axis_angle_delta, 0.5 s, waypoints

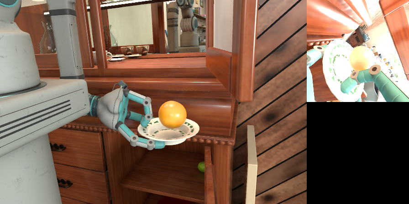R 292 -230 395, 26 -95 -20, -81 -32 49, 110, tips 0 -84 178, -23 -13 121, -73 40 179. Camera -252 -430 603, 89 37 -27, 37 -93 -6

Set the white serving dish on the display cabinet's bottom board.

position: -0.1 -0.6 12.6; rotation: -0.33 -0.17 -0.93 3.2; gripper: 9.5; thumb: 0.0 0.3 0.0; index: -0.1 0.0 -0.1; middle: 0.5 0.0 0.1
